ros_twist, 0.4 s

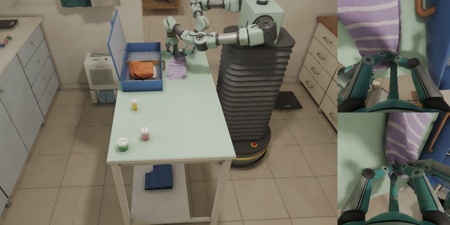R 464 -118 899, 50 9 -86, 84 -28 46, 6, tips 0 -11 146, 11 5 147, -8 5 147. L 541 -119 898, -10 -10 -99, 98 16 -11, 5, tips 0 2 146, 12 -8 146, -13 -8 144. Base. Camera 650 1597 1855, -3 -75 -66, -100 5 -1

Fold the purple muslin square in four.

right_twist: {linear: {x: -0.001, y: 0.001, z: 0.001}, angular: {x: 0.00, y: 0.00, z: 0.00}}
right_gripper: {position: 0.000}
right_thumb: {thumb_x: 0.000, thumb_y: 0.000, thumb_z: 0.000}
right_index: {index_x: 0.000, index_y: 0.000, index_z: 0.000}
right_middle: {middle_x: 0.000, middle_y: 0.000, middle_z: 0.000}
left_twist: {linear: {x: 0.001, y: 0.000, z: 0.003}, angular: {x: 0.00, y: 0.00, z: 0.00}}
left_gripper: {position: 0.000}
left_thumb: {thumb_x: 0.000, thumb_y: 0.000, thumb_z: 0.000}
left_index: {index_x: 0.000, index_y: 0.000, index_z: 0.000}
left_middle: {middle_x: 0.000, middle_y: 0.000, middle_z: 0.000}
cmd_vel: {linear: {x: 0.000, y: 0.000}, angular: {z: 0.000}}
